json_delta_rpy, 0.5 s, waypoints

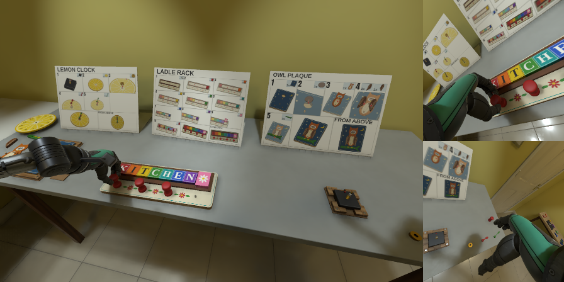R 421 -411 270, -1 0 -100, 69 -72 -1, 96, tips 15 -12 123, 21 106 124, 4 106 125, -13 107 122, -28 104 102. L 434 409 61, 0 5 -100, -98 -20 -1, 18, tips 15 -30 124, 24 -63 125, 6 -63 125, -10 -43 56, -22 -41 51. Base. Head 11 32. Camera 148 18 494, 76 17 -63, 20 -98 -3

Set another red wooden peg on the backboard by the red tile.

{"right": {"position": {"x": 0.5, "y": 0.0, "z": -0.1}, "thumb": {"thumb_x": -0.1, "thumb_y": 0.0, "thumb_z": 0.0}}, "left": {"position": {"x": -1.8, "y": -0.1, "z": -2.2}, "rotation": {"roll": -0.9, "pitch": 1.4, "yaw": -42.9}, "grip": 0.04, "thumb": {"thumb_x": 1.4, "thumb_y": -22.0, "thumb_z": -7.4}, "index": {"index_x": -1.8, "index_y": 11.6, "index_z": -3.3}, "middle": {"middle_x": -0.3, "middle_y": 12.4, "middle_z": -4.9}, "ring": {"ring_x": -0.1, "ring_y": 0.2, "ring_z": -0.2}, "little": {"little_x": 0.5, "little_y": 0.5, "little_z": 0.4}}, "head": {"pan": 0.1, "tilt": -0.1}}
